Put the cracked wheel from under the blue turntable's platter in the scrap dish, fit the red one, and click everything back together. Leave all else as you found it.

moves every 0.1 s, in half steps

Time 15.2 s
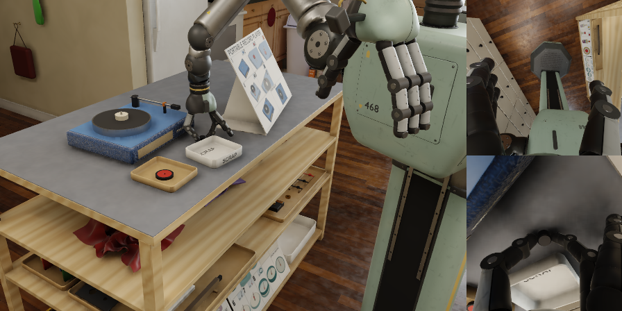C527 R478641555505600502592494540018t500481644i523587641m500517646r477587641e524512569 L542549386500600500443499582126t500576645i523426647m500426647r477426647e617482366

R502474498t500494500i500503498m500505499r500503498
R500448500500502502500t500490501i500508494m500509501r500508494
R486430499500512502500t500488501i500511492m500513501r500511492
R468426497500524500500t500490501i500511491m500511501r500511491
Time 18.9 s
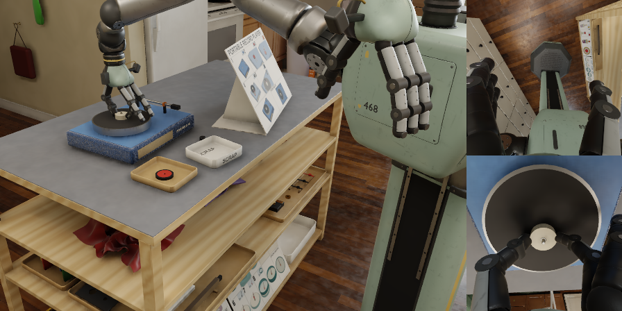C527 R418621550505600497589494455031t500474644i523590639m500522646r477590639e490523544 L542549386500600500443499582126t500576645i523426647m500426647r477426647e618482366

R504468499i500497502r500496503
R504454499i500498501r500495503
R504442499
R504438499i500499500r500499500
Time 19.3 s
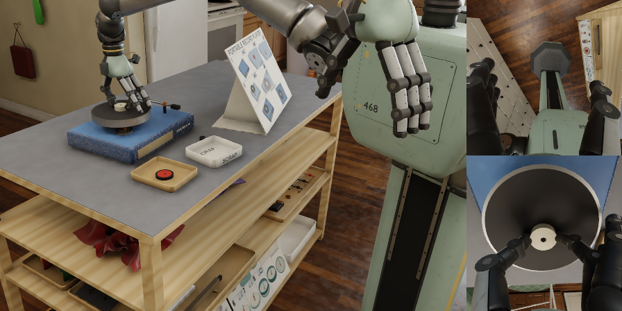C527 R418613550505600497589494455031t500474644i523586642m500522646r477585642e491519542 L542549386500600500443499582126t500576645i523426647m500426647r477426647e618482366

R502446498i500498501r500499500
R502466498i500498501r500498501
Ri500496502r500496502
hold
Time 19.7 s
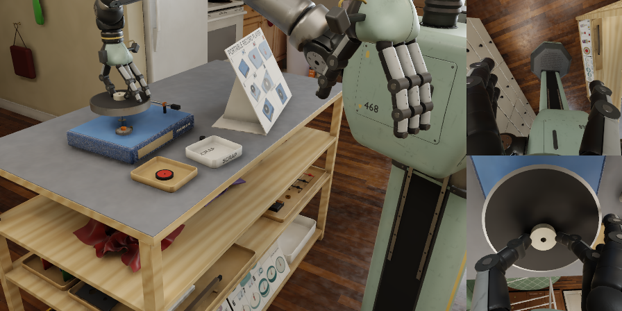C527 R418606550505600497589494455031t500474644i523583643m500522646r477583643e492516540 L542549386500600500443499582126t500576645i523426647m500426647r477426647e618482366

hold
R518494522i500498501r500497501
R533494548
R544496571
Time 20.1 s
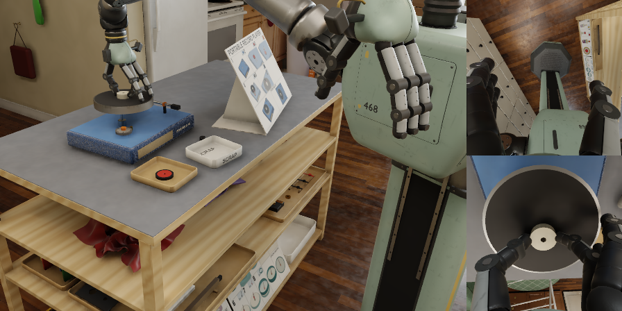C527 R421606555505600498589495456031t500474644i523581644m500522646r477579644e494516544 L542549386500600501443499582126t500576645i523426647m500426647r477426647e618482366

R550496580i500498500r500498501
R555496587
R557496590
R557496590i500499501
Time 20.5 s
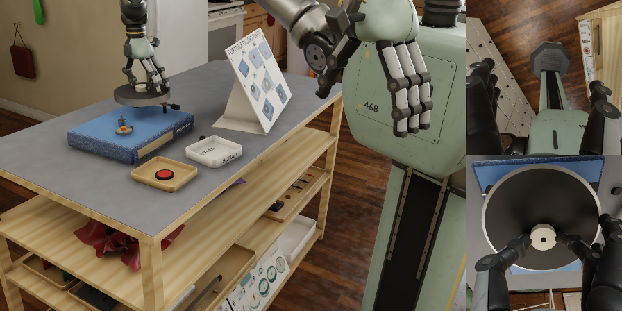C527 R431606574505600497589495456031t500474644i523578644m500522646r477578645e502515554 L542549386500600500443499582126t500576645i523426647m500426647r477426647e618482366

R557496588
R557496590
R555494589
R555494589
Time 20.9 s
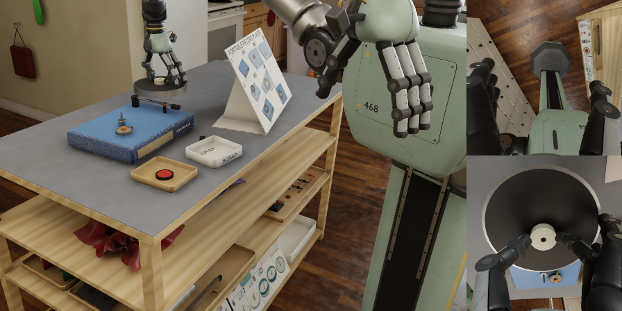C527 R442606594504600497589495456031t500474644i523578645m500522646r477578645e508516561 L542549386500600500443499582126t500576645i523426647m500426647r477426647e618482366

R555496587
R555500587
R552510585
R541540566
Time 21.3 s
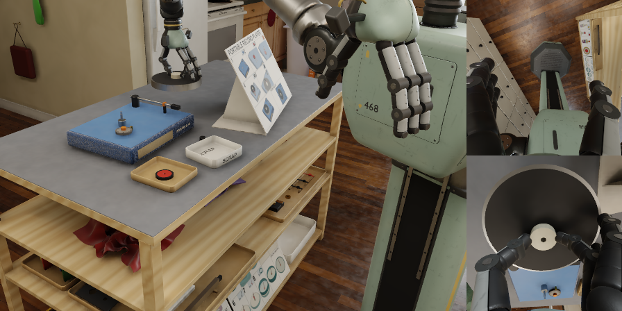C527 R453607613505600497589495456031t500474644i523578645m500522646r477578645e511519566 L542549386500600500443499582126t500576645i523426647m500426647r477426647e618482366

R528572543
R514590519
R505590503
R503574497
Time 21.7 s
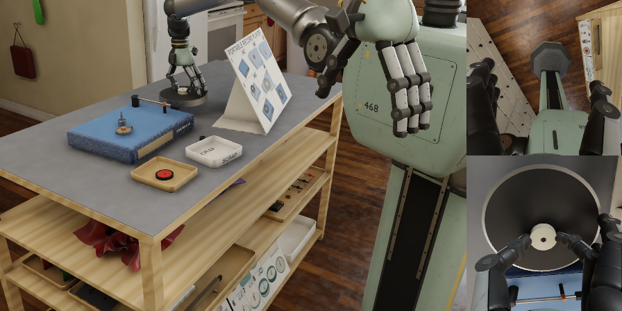C527 R456626619505600497589494456031t500474644i523578646m500522646r477577645e511530571 L542549386500600500443499582126t500576645i523426647m500426647r477426647e618482366

R503554497
R504538499
R504524499
R504510499
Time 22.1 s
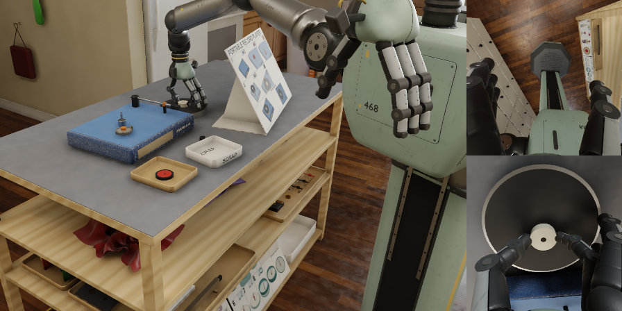C527 R456635619504600498589495455031t500474644i523578646m500523646r477577645e511536573 L542549386500600500443499582126t500576645i523426647m500426647r477426647e618482366

hold
hold
Rt500519494m500471488
Rt500507498m500489497
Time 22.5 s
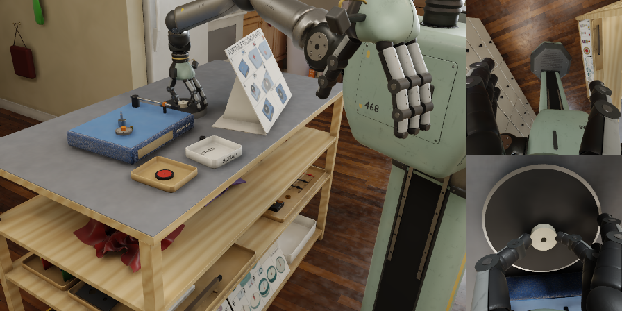C527 R456635619504600498589496455032t500474644i523578646m500523646r477577645e511536573 L542549386499600500443499582126t500576645i523426647m500426647r477426647e618482366

Rt500499500m500500501
Rm500501500
Rt500499500
Rt500499500m500500499
Rt500496500m500502499
R505498497t500493501i500508496m500506500r500508496
R505482497t500491501i500514492m500507500r500514492
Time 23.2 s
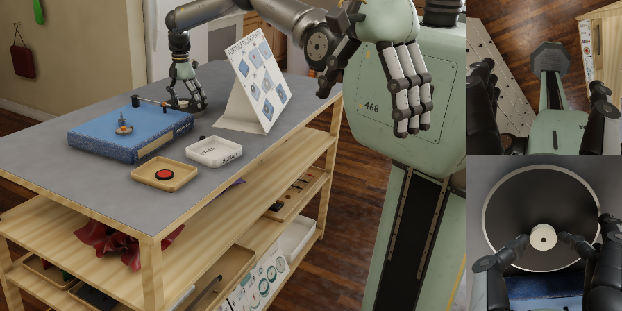C527 R457635619504600498589495455041t500469644i523581644m500528646r477581644e511536573 L542549386500600500443499582126t500576645i523426647m500426647r477426647e618482366

R502466498t500491501i500518489m500505500r500514492
R502470498t500497501i500516489r500513491
Rt500501500i500512491r500512492
Ri500507494r500510493
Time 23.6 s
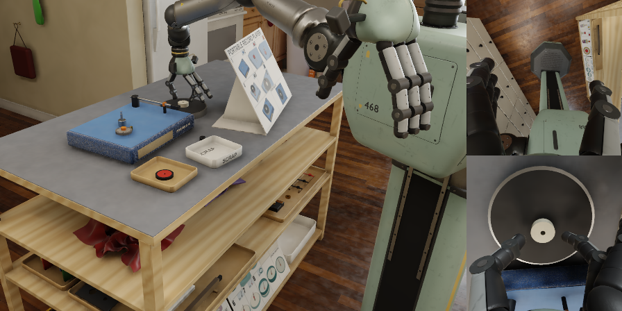C527 R456631619505600498589495455049t500465645i523599632m500532646r477598633e511533572 L542549386499600500443499582126t500576645i523426647m500426647r477426647e618482366

Ri500504496r500507495
Rt500501500
Rt500495502m500506502
Rt500483504m500520504r500501499
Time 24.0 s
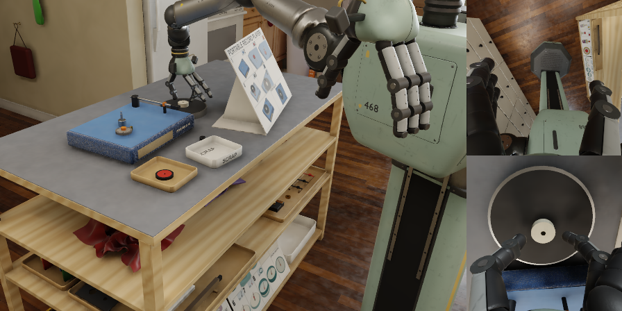C527 R456631619505600498589495456050t500465645i523602629m500533646r477601631e511533572 L542549386500600500443499582126t500576645i523426647m500426647r477426647e618482366

Rt500467503i500501500m500529503r500502498
Rt500466500m500532499
Rt500471496m500525496
Rt500484496m500515497
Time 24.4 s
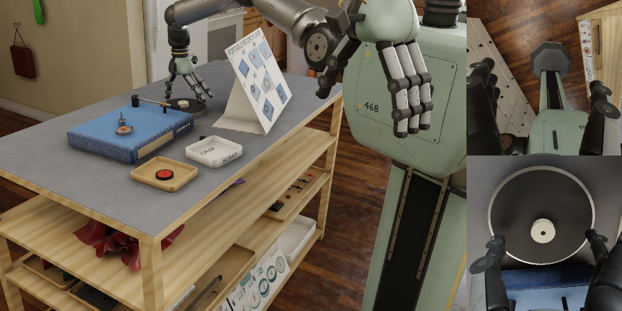C527 R456631619505600498589495456122t500430647i523603629m500569648r477601631e511533572 L542549386500600500443499582126t500576645i523426647m500426647r477426647e618482366

hold
hold
R503480497t500500499m500498500r500502498
R502460492t500504500m500494500
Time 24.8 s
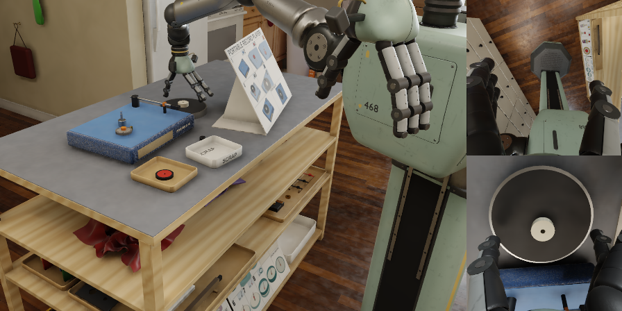C527 R456628618505600498589495455126t500426645i523603629m500572647r477601631e511532572 L542549386500600500443499582126t500576645i523426647m500426647r477426647e618482366

R498442481t500507500m500491500
R492438470t500510500m500490500
R485440454t500510499m500490499
R479452442t500509499m500490499
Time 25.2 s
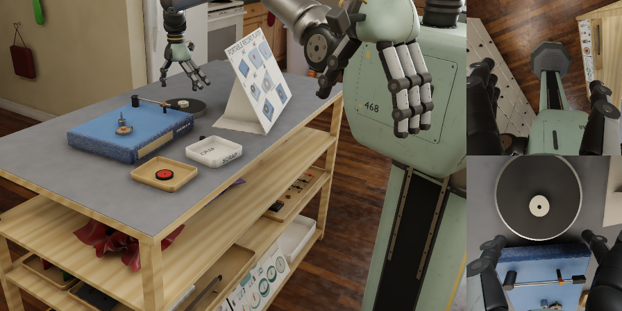C527 R453616610504600498589495456105t500437645i523603629m500559647r477600631e513524569 L542549386500600500443499582126t500576645i523426647m500426647r477426647e618482366

R475462435t500507499m500490499
R474472431t500506500m500489500
R471476426t500506500m500489500
R473482427t500507500m500488495
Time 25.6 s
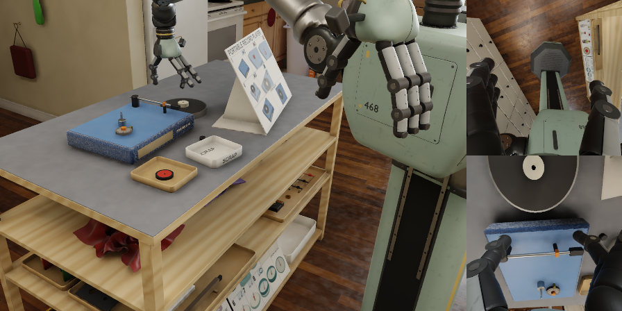C527 R447611595505600498589495455086t500444645i523603629m500547646r477600631e512518565 L542549386500600500443499582126t500576645i523426647m500426647r477426647e618482366

R471488424t500509500m500488491
R471492424t500509500m500489487e483500486
R471494426t500509498m500490489e480504488
R471496424t500509495m500490493
